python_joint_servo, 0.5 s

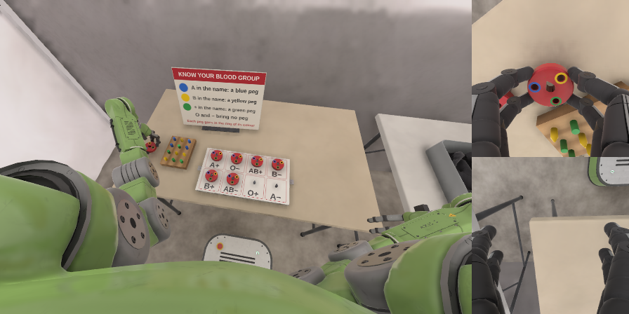R joints 60 -28 82 54 128 138 -22, 271 -526 110, 0 0 -100, 1 100 0, 126, tips 18 -74 147, 18 74 147, -18 74 147, -18 -74 147. L joints 37 17 41 38 140 118 -108, 499 508 48, 1 0 -100, 85 -52 1, 39, tips 20 27 145, 18 -27 146, -18 -28 146, -18 28 145. Torso joints 734. Base. Camera 98 11 765, 49 8 -87, 16 -99 0
right.servo_j([1.049, -0.484, 1.423, 0.942, 2.226, 2.410, -0.389])
right.gripper.move(0.126)
right.move_thumb(0.018, -0.074, 0.147)
right.move_index(0.018, 0.074, 0.147)
right.move_middle(-0.018, 0.074, 0.147)
right.move_ring(-0.018, -0.074, 0.147)
left.servo_j([0.639, 0.299, 0.715, 0.667, 2.451, 2.058, -1.884])
left.gripper.move(0.039)
left.move_thumb(0.020, 0.027, 0.145)
left.move_index(0.018, -0.027, 0.146)
left.move_middle(-0.018, -0.028, 0.146)
left.move_ring(-0.018, 0.028, 0.145)
torso.move(0.734)
base.move(0.000, 0.000, 0.000)

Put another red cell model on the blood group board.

right.servo_j([1.049, -0.484, 1.424, 0.942, 2.226, 2.410, -0.389])
left.servo_j([0.451, -0.108, 1.079, 0.844, 2.310, 2.291, -2.221])
left.gripper.move(0.024)
left.move_thumb(0.018, 0.001, 0.135)
left.move_index(0.018, 0.011, 0.129)
left.move_middle(-0.018, 0.011, 0.128)
left.move_ring(-0.018, -0.011, 0.128)
